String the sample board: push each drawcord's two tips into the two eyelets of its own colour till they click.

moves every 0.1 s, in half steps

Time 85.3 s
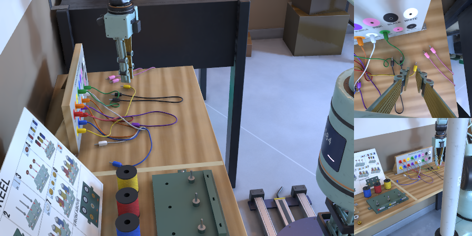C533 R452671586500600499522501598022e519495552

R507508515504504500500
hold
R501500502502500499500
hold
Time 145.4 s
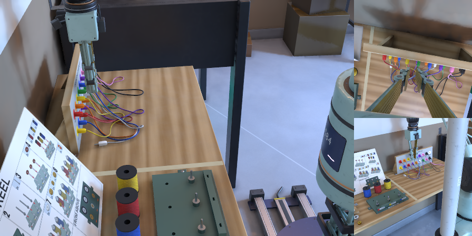C533 R433649528499600501483499599022e516482514

R539498401499492498500
R540500403498492497500
R538506404498492497500
R531532418498492497500
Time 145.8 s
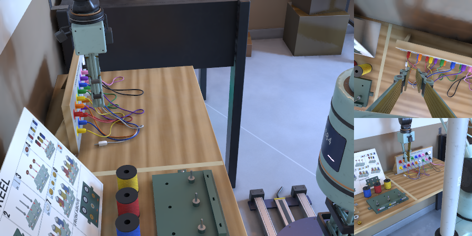C533 R441650508499600501478499597022e520477502

R526560436498494497500
R514580463
R505580485
R500566500
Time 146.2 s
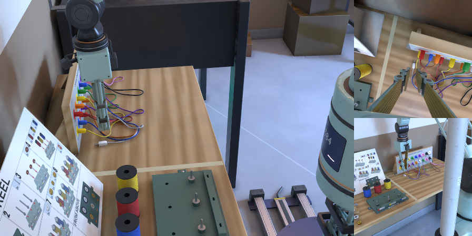C533 R444666501501600501476499597022e513484497

R499546503
R503526501
R500512500
R500504500
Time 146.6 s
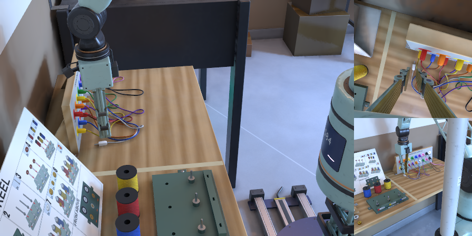C533 R444671502501600500476500597022e509488497

hold
hold
R500508500
R499518498500498500500
R499530498
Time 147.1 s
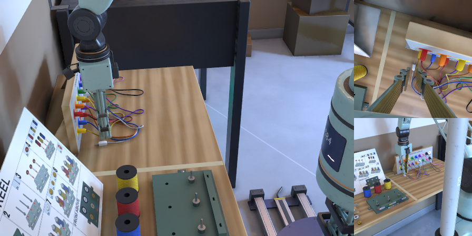C533 R444672502500600500475500597022e508489498

R499534498
R498532501
R498526501
R500518500
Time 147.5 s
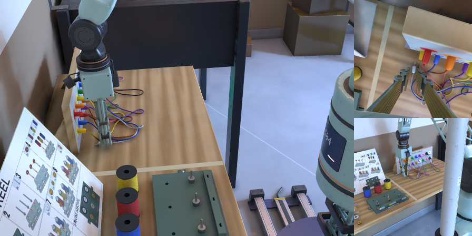C533 R444679502501600500475500597022e505494498

R500510500
hold
R500504500
hold
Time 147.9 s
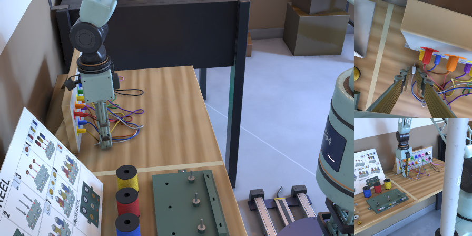C533 R444680502500600500475500597022e504494498

R500502500500500500478
hold
hold
hold
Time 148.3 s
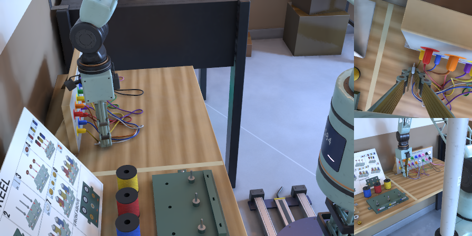C533 R444680502500600500475500597011e504494498

R500502500
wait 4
R500490500
R500474500
R500446500
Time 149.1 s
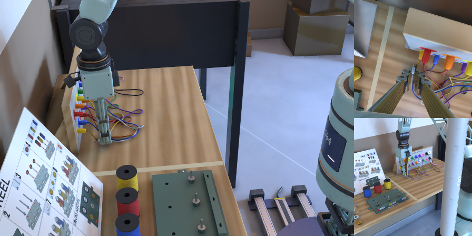C533 R444678502500600500475500597011e506493498

R502424499
R502402499
R499394506
R495402529
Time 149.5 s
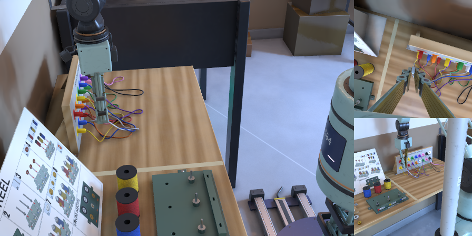C533 R444656502499600501475499597011e516480497

R489420557499502498500
R482452587499504498500
R482480605499506498500
R478498614
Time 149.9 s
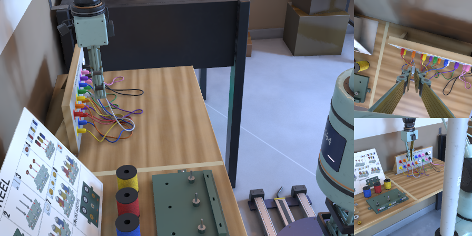C533 R440647521500600499478501597011e521476507

R478498614502504499500
R480498613503506501500
R480500613504506502500
R480500613504506502500
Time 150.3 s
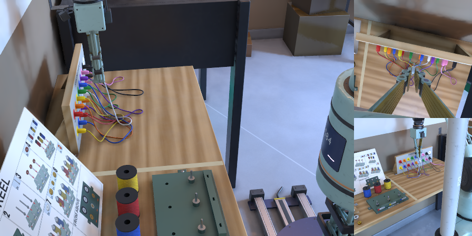C533 R436647544500600498481502598011e519481521

R480500613
R478500614503504501500
R480498613503506501500
R479500611504506502500
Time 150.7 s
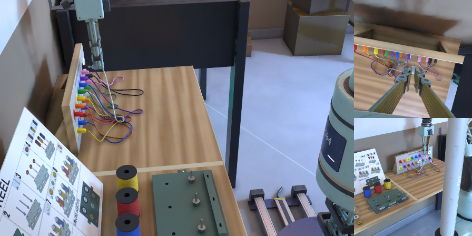C533 R431646567501600498485502599011e517487534

R479500608504504502500
R481502600504504502500
R483506585504504502500
R486520559504504502500
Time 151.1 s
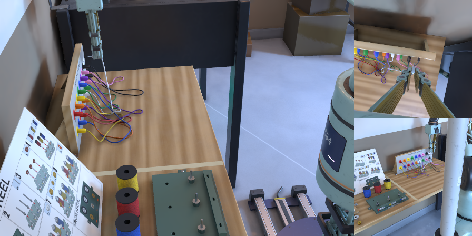C533 R428646585501600498487502599011e516495545

R486532537
R485536517
R483526504
R481512496
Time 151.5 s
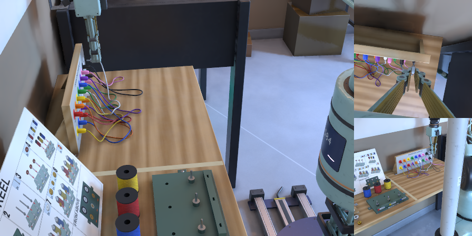C533 R425653590500600500488500599011e513501549

R478504495
R479500497
R484502498
R488500500
